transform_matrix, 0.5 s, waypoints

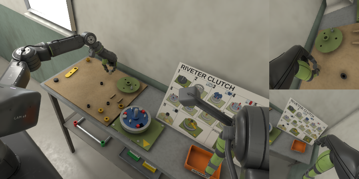R 358 -338 382, 0 0 -100, 100 0 0, 96, tips 15 -12 123, 21 106 124, 4 106 125, -13 107 122, -28 104 102. L 625 323 67, 0 1 -100, -76 65 1, 6, tips 15 -31 124, 16 -60 125, 7 -44 69, -9 -40 61, -21 -39 55. Base. Camera 79 -305 736, 56 44 -70, 67 -74 7
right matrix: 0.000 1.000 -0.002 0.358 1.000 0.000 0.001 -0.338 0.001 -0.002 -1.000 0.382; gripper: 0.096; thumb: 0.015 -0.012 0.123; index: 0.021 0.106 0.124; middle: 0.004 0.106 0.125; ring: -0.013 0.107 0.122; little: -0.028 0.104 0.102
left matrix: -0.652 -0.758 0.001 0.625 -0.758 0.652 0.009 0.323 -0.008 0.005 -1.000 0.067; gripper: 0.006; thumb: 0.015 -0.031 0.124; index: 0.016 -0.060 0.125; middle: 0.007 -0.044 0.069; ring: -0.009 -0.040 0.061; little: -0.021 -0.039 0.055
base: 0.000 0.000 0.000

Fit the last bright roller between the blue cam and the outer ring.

right matrix: 0.000 1.000 -0.002 0.358 1.000 0.000 0.003 -0.338 0.003 -0.002 -1.000 0.382
left matrix: -0.763 -0.646 0.000 0.585 -0.646 0.763 0.001 0.221 -0.001 0.001 -1.000 0.098; gripper: 0.000; thumb: 0.017 -0.048 0.119; index: 0.019 -0.044 0.120; middle: 0.007 -0.044 0.064; ring: -0.009 -0.041 0.058; little: -0.021 -0.040 0.052
